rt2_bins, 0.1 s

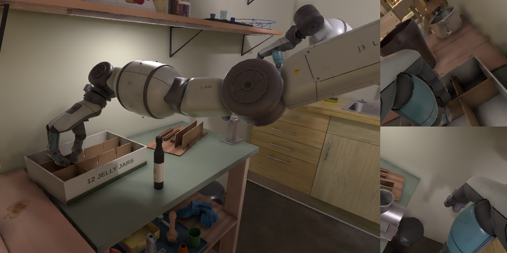R 698 -59 273, 0 0 -100, 100 0 0, 119, tips 21 -14 152, 30 130 154, 6 130 155. L 840 692 71, -3 9 -100, 22 -97 -10, 10, tips 22 -42 153, 29 -72 155, 6 -72 154. Base. Camera 159 853 408, 69 -64 -34, -66 -75 5

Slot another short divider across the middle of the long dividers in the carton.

0 128 128 128 128 128 128 0 128 128 128 128 128 128 128 128 128 129 122 144 128 128 123 221 128 128 128 128 128 128 128 128 128 128 128 128
